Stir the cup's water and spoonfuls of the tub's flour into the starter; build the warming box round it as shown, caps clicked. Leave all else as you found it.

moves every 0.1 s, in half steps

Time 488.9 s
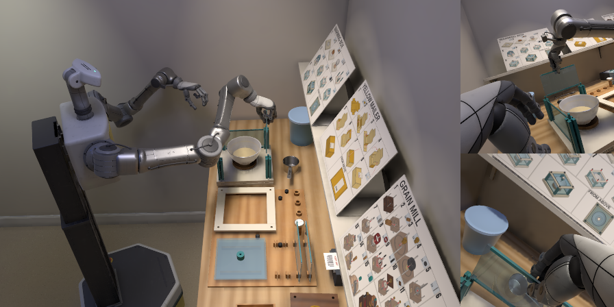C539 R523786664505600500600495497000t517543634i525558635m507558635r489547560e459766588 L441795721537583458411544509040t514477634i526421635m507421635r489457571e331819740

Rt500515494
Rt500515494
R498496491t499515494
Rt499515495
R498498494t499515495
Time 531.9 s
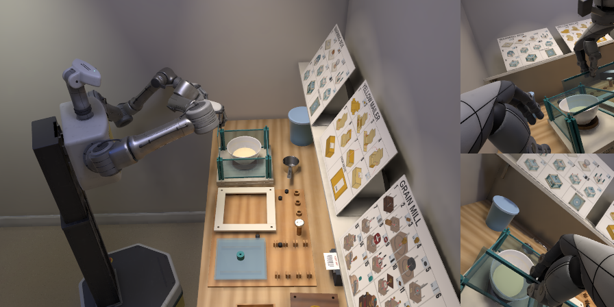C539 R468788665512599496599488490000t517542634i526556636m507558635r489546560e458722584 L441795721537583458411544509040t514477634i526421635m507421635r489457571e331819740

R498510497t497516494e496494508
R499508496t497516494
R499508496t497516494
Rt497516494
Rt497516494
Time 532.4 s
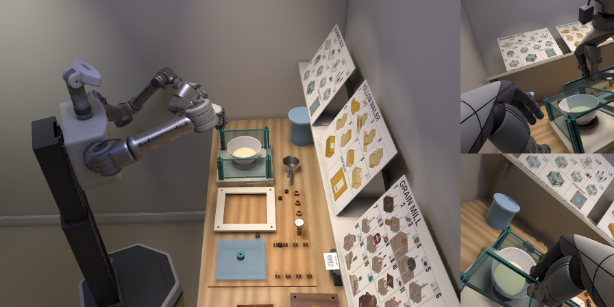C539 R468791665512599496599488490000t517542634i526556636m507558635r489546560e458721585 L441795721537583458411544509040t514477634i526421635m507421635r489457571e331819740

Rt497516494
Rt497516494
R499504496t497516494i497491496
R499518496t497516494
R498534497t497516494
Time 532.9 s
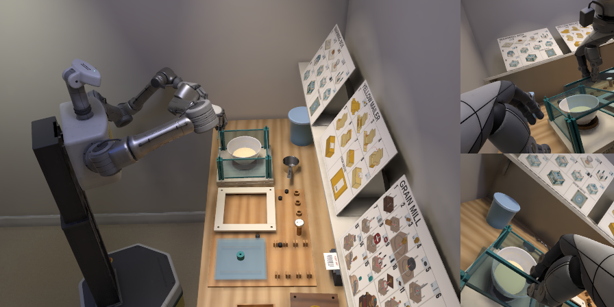C539 R468792665512599496599488490000t517542634i526556636m507558635r489546560e458723585 L441795721537583458411544509040t514477634i526421635m507421635r489457571e331819740

R499546498t497516494
R499554498t497515494
R498552497t497515494e503532513
R499552496t497516494e503532510
R499552496t497516494e503536510
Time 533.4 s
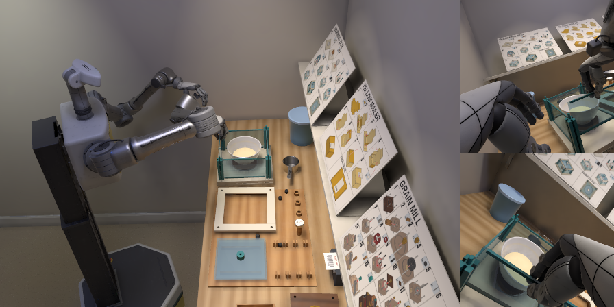C539 R468807665512599496599488490000t517542634i525556635m507558635r489546560e459731588 L441795721537583458411544509040t514477634i526421635m507421635r489457571e331819740

R498550497t497516494e503538510
R498540497t497516494e502530509
R498530497t497516494
R498520497t497516494
R500512497t497516494
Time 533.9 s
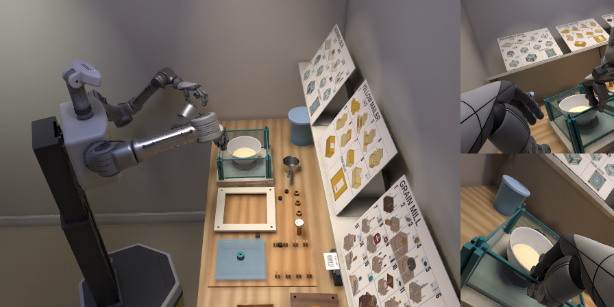C539 R468818665512599496599488490000t517542634i525556635m507558635r489546560e460738590 L441795721537583458411544509040t514477634i526421635m507421635r489457571e331819740

Rt497516494i498492497
R498500497t498509497i499495498m500497498
R498500497t500501500i500499500m500499500
Rt500499500i500501500m500501500
hold
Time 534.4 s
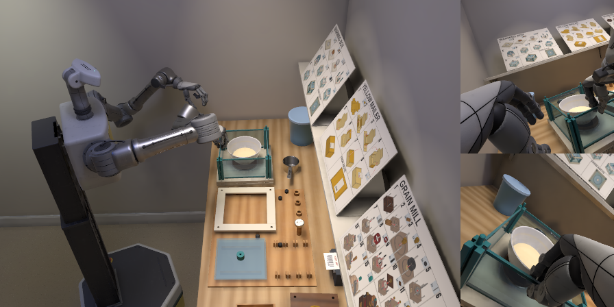C539 R468819665512599496599488490001t517541634i526557636m507559635r489546560e460739590 L441795721537583458411544509040t514477634i526421635m507421635r489457571e331819740

Rt500499500i500501500m500501500
Ri500501500m500501500
Rt499496500i500505500m500505500
Rt499494500i500508500m500506500r500498505
Rt499495500i500507500r500497507
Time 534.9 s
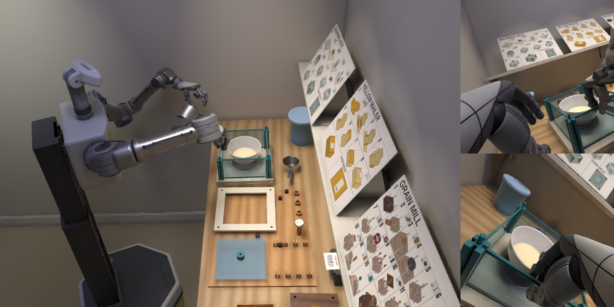C539 R468819665512599496599488490010t516537634i526562636m507563635r489546561e460739590 L441795721537583458411544509040t514477634i526421635m507421635r489457571e331819740

Rt500498500r500497507
Rt500501500r500499506
Rr500500504
hold
Rr500500502
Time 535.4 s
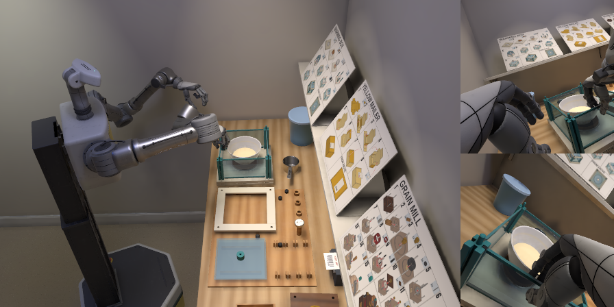C539 R468819665512599496599488490014t516535634i526566636m507566635r489543570e460739590 L441795721537583458411544509040t514477634i526421635m507421635r489457571e331819740

Rr500500501
hold
hold
R499480496
R499460496500498500500t500499500i500501500m500502500
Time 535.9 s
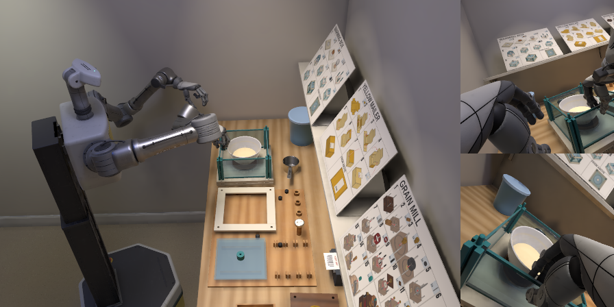C539 R468817665512599496599488490014t516535634i526566636m507566635r489543571e460738589 L441796721537583458411544509040t514477634i526421635m507421635r489457571e331819740

R499446493500492503500t499495500i500505500m500505500
R502442486501482504500t499492500i500508500m500508500e503458465
R508454468499472506500t498490500i500510500m500510500
R514468449499466508500t498489500i500511500m500511500
R519482430497464510500t498489500i500511500m500511500
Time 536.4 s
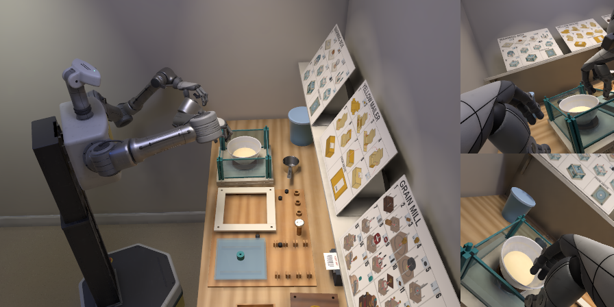C539 R469805659508600497599492510035t514525634i526577636m507577635r489543571e462729575 L441795721537583458411544509040t514477634i526421635m507421635r489457571e331819740

R522490417497464510500e507486378
R524496408500464510500e498492364
R525500402500464510500e489498362
R525504399499462508500e478502365
R527508401499462508500e469502369
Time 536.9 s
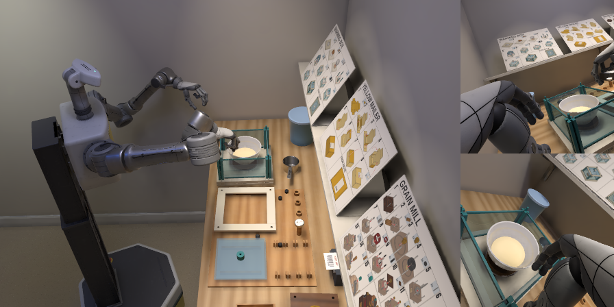C539 R475804637502600497591499541051t513517634i526584636m507584635r489543571e460727539 L441795721537583458411544509040t514477634i526421635m507421635r489457571e331819740

R525512399499464508500e461500378
R527512401501464507500e454496389
R524516400501464507500
R524518400501464507500
R524520398499464506500
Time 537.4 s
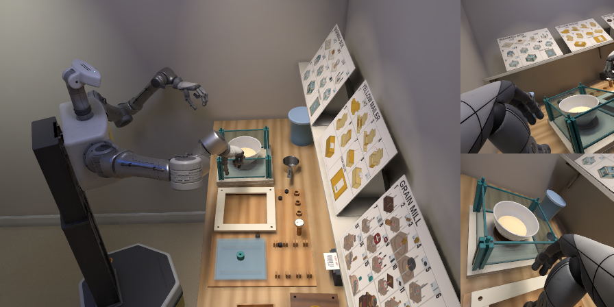C539 R483809608496600496569505573051t513517634i526584636m507584635r489543571e447726509 L441795720537583458411544509040t514477634i526421635m507421635r489457571e331819740

R524524398498464504500
R520528398500464503500e462478461
R518532400501464502500
R519538401502464499500
R518544402500466497500
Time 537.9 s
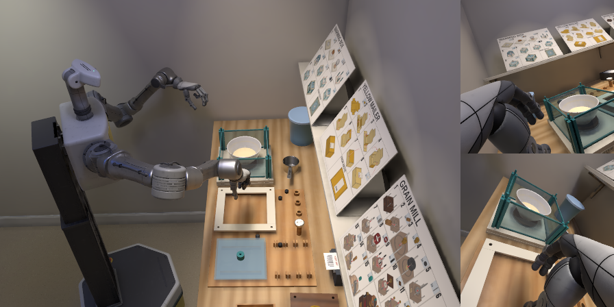C539 R488817582496600496543506590051t513517634i526584636m507584635r489543571e436722497 L441795720537583458411544509040t514477634i526421635m507421635r489457571e331819740

R516554409502464496500
R511560420505464496500
R508558438506468498500
R505550458504472499500
R502538476504480499500
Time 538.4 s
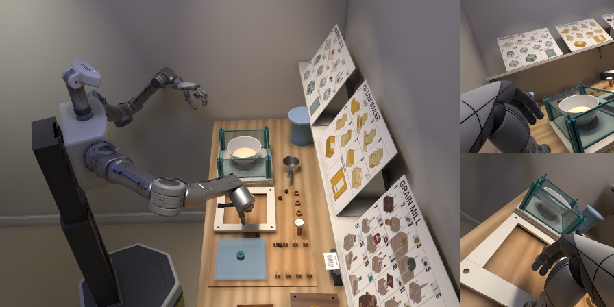C539 R492833560500600500511500599051t513517634i526584636m507584635r489543571e435733492 L441795720537583458411544509040t514477634i526421635m507421635r489457571e331819740

R499524488503488500500
R498510494500494500500
R499502498
hold
hold
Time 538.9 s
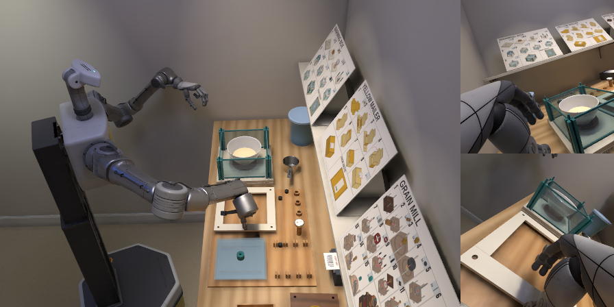C539 R493837559500600502505498600051t513517634i526584636m507584635r489543571e436736492 L441795720537583458411544509040t514477634i526421635m507421635r489457571e331819740

hold
hold
R497498502
hold
hold
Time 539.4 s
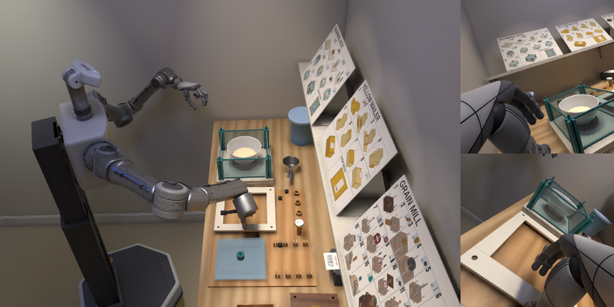C539 R493837559500600502505498600051t513517634i526584636m507584635r489543571e436736492 L441795720537583458411544509040t514477634i526421635m507421635r489457571e331819740

hold
hold
Re495522491
R497498502e488540481
Re488546481
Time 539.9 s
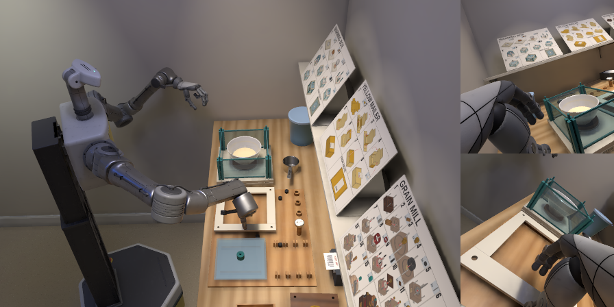C539 R492837559500600501505499600051t513517634i526584636m507584635r489543571e434740490 L441795720537583458411544509040t514477634i526421635m507421635r489457571e331819740

Re486542483
Re488546484
Re489550486
Re486550485
Re486556488 Le503502500
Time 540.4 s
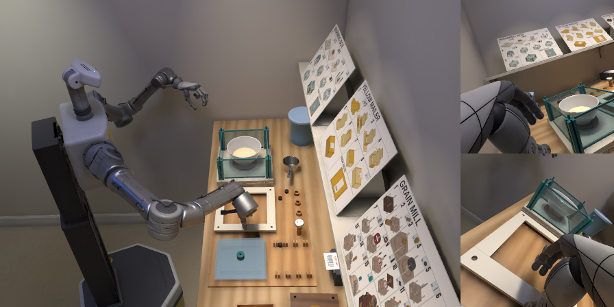C539 R492837559500600501505499600051t513517634i526584636m507584635r489543571e430752485 L441795720537583458411544509040t514477634i526421635m507421635r489457571e331819740

Re484560489
Re484562492
Re485570497
Re487576503
Re485582507
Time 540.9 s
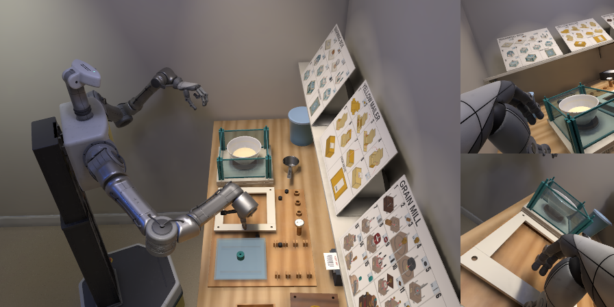C539 R492837559500600502505498600051t513517634i526584636m507584635r489543571e425770483 L441795720537583458411544509040t514477634i526421635m507421635r489457571e331819740

Re485588514
Re486590521
Re486596531
Re489594539
Re496562531
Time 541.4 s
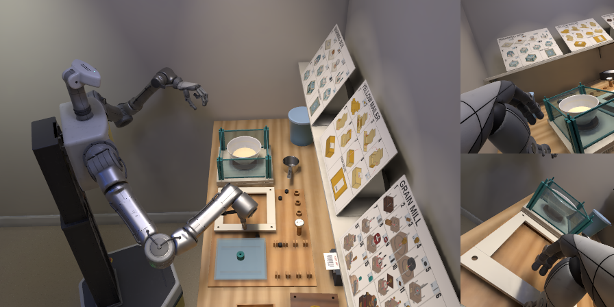C539 R492837559500600502506498600051t513517634i526584636m507584635r489543571e419794489 L441795720537583458411544509040t514477634i526421635m507421635r489457571e331819740

hold
hold
hold
hold
R497512500
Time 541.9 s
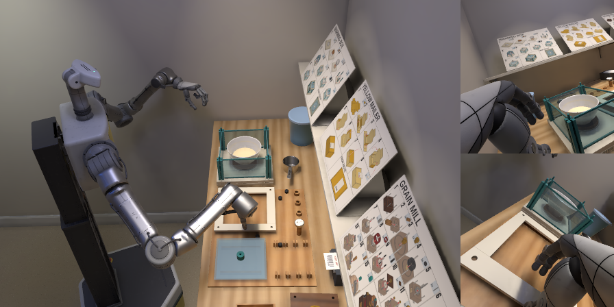C539 R492837559500600502506498600051t513517634i526584636m507584635r489543571e419797490 L441795720537583458411544509040t514477634i526421635m507421635r489457571e331819740

R497526500
R498532501
R498530501
R497526500
R497522500
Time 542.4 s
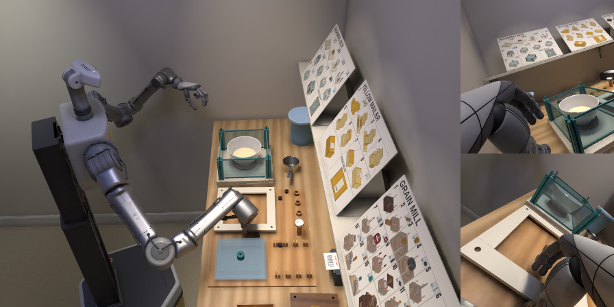C539 R492845559500600502505498600051t513517634i526584636m507584635r489543571e418800491 L441795720537583458411544509040t514477634i526421635m507421635r489457571e331819740

R497512500
hold
hold
Rt501504500i500498500m500498500
Rt501507500i500494500m500495500
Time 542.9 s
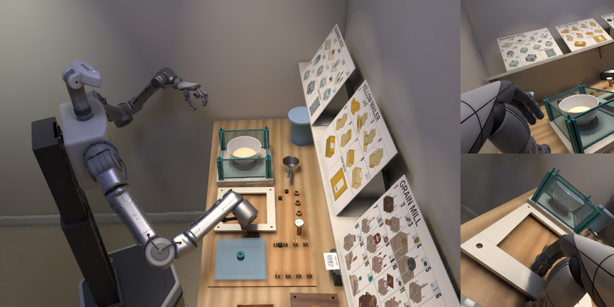C539 R492846559500600502505498600051t513517634i526584636m507584635r489543571e418801492 L441795720537583458411544509040t514477634i526421635m507421635r489457571e331819740

hold
Rt501505500i500494500m500495500
Rt501504500i500494500m500495500
Rt500499500i500494500m500495500
Rt500499500i500494500m500495500
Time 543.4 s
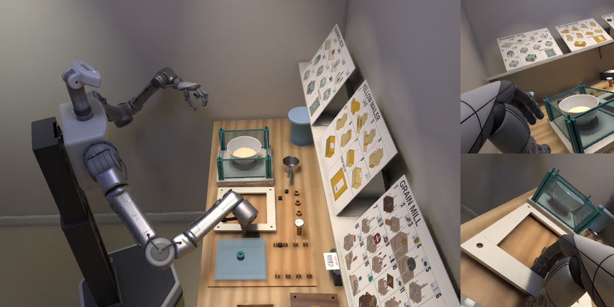C539 R492846559500600502506498600035t514524634i526575636m507576635r489543571e418801492 L441795720537583458411544509040t514477634i526421635m507421635r489457571e331819740

Ri500499500m500495500
Rm500495500
Rt500502500i500497500m500499500
Rt501516497i499490498m499494498r500500499
Rt503529492i498484496m499488495r500500497
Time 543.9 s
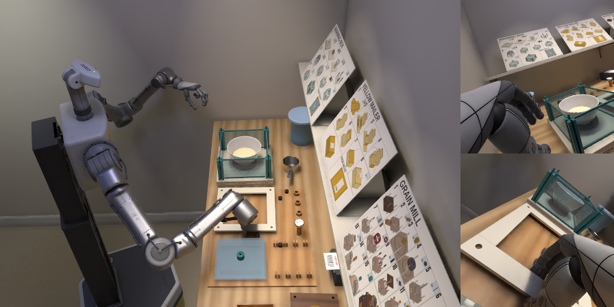C539 R492846559500600502505498600034t514523635i526573636m507573636r489543571e418801492 L441795720537583458411544509040t514477634i526421635m507421635r489457571e331819740

Rt504539486i497480493m499483492
Rt504537486r500500497
Rt504538486i497479493m499482492r500500497
Rt504537486r500500497
Rt504537487r500500497
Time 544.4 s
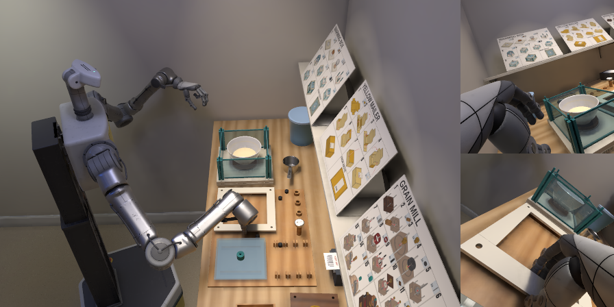C539 R492846559500600502506498600030t514526634i526571636m507572635r489543566e418801492 L441795720537583458411544509040t514477634i526421635m507421635r489457571e331819740

R497496500t504537486r500501497
R497482500t504537486r500501497
R498466501t504537486r500501497
R498462501t504537486
R497468500t503536486r500501498
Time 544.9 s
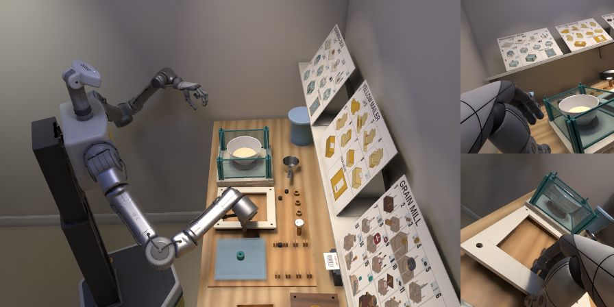C539 R492841559500600501506499600030t515526634i526572636m507572636r489544562e419799491 L441795720537583458411544509040t514477634i526421635m507421635r489457571e331819740

R497478500t503536487m499481492
Rt503536487r500502499
Rt503536487
R498496501503500500500t503536487i497478492
Rt503536487
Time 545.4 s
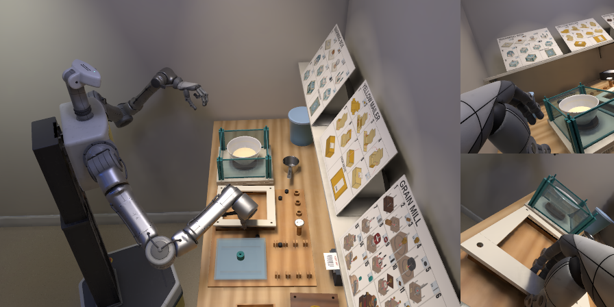C539 R492839559500600501505499600030t515526634i526572636m506572636r489546560e419797490 L441795720537583458411544509040t514477634i526421635m507421635r489457571e331819740

R497492500t503536487
R497478500504498499500t503536487i496478492
R497458500506498498500t503536487
R498438501508498497500t503536487
R497424502506498498500t502536487
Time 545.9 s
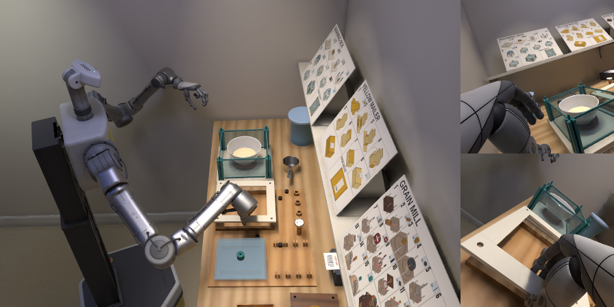C539 R492833559501600503504497600030t515526634i526572636m506572636r489547560e420795489 L441795720537583458411544509040t514477634i526421635m507421635r489457571e331819740

R498410504507498499500t502536487
R498404507507498499500t502536487
R498400517t502536487m500480491
R499406528504498499500t502536487
R499430554504498499500t502536487
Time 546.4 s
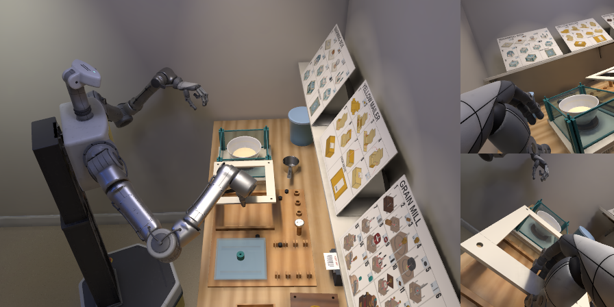C539 R493806563502600507502492600030t515526634i526572636m507572636r489547560e425784488 L441795720537583458411544509040t514477634i526421635m507421635r489457571e331819740

R499458580t502536487m499481491
R500480594t502536487
R501494598t502536487
R499498600504500499500t502536487
R499498600t502536487
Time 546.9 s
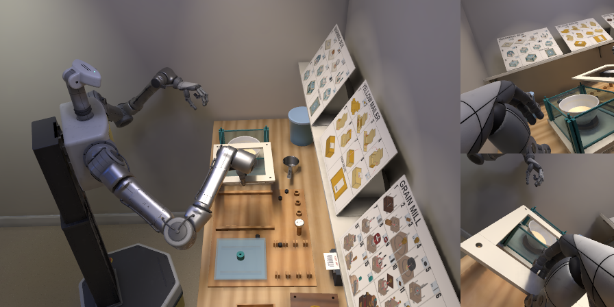C539 R493801588502600508502492600029t515526634i526572636m508572636r489547560e438786502 L441795720537583458411544509040t514477634i526421635m507421635r489457571e331819740

R499498600t502536487
R499500600t502536487
R499500600t502536487e537518580
R501500598t502536487e534516583
R501500598t502536487e531510582
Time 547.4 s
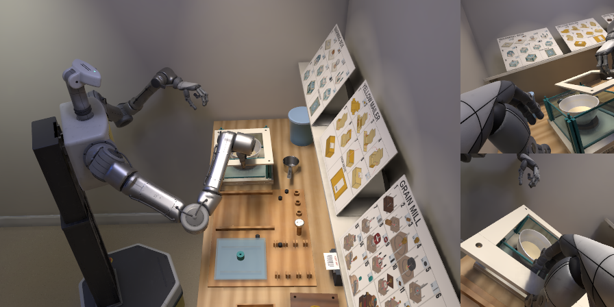C539 R494802615502600508502492600029t515526634i526572636m508572636r489547560e449789522 L441795720537583458411544509040t514477634i526421635m507421635r489457571e331819740

R499500597t502536487e528508582
R499502584t502536487
R499508567t502536487
R499516538t502536487
R498520514t502536487
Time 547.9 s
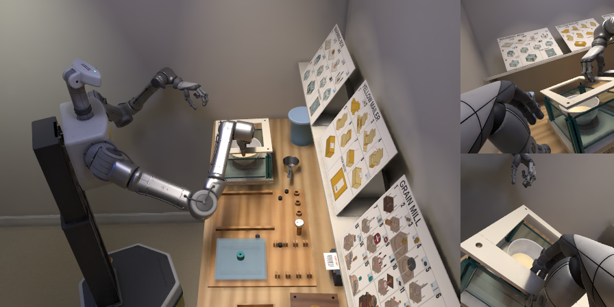C539 R495804635502600508502492600029t515526634i526572636m508572636r489547560e454790538 L441795721537583458411544509040t514477634i526421635m507421635r489457571e331819740

R498514501t502536487m498480491
Rt502536487
Rt502536487
Rt502536487
Rt501536487
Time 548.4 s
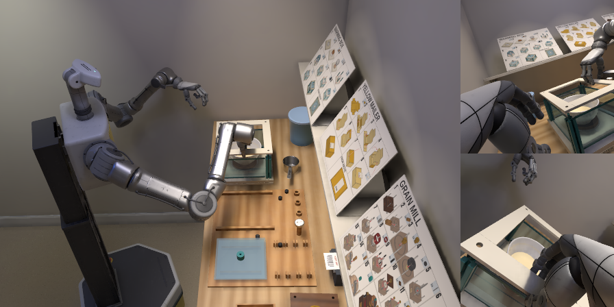C539 R495806636502600509502491600029t515526634i526572636m507572636r489547560e453792539 L441795721537583458411544509040t514477634i526421635m507421635r489457571e331819740

Rt501536487
Rt501536487
R499498496t501536487
Rt501536487
R498496497t501535487
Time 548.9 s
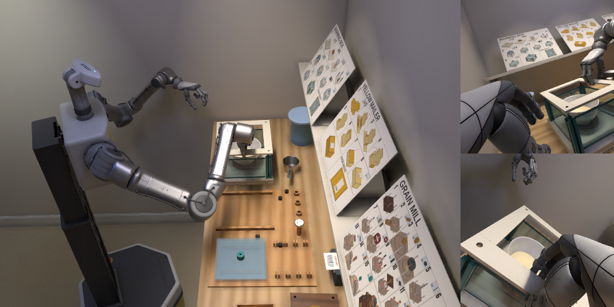C539 R495807636502600509502491600029t515526634i526572636m507572636r489547560e453792538 L441795721537583458411544509040t514477634i526421635m507421635r489457571e331819740

Rt501535487
Rt501535487
R498502497t501536487
R496510498502502499500t501536487
R496514498t501536487
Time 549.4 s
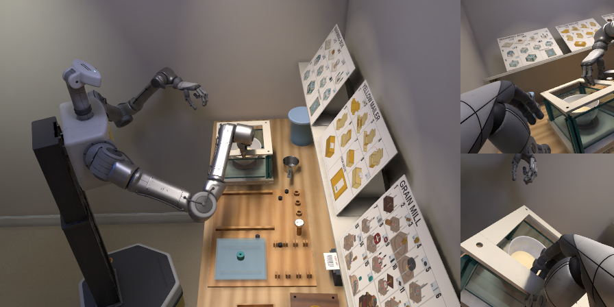C539 R495807636502600509502491600030t515526634i526572636m507572636r489547560e453793538 L441795721537583458411544509040t514477634i526421635m507421635r489457571e331819740

R496512498t501536487
R496512498500500500500t501535487
R499510498t501535487
R499506498t501535487
Rt501536487
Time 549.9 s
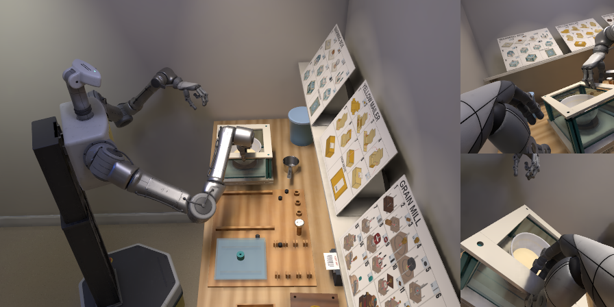C539 R495812636503600508503492600030t515526634i526572636m507572636r489547560e452794538 L441795721537583458411544509040t514477634i526421635m507421635r489457571e331819740

R498498497t500536487
Rt500536487
Rt500536487
R499500498t500535487
R499506498t500535487
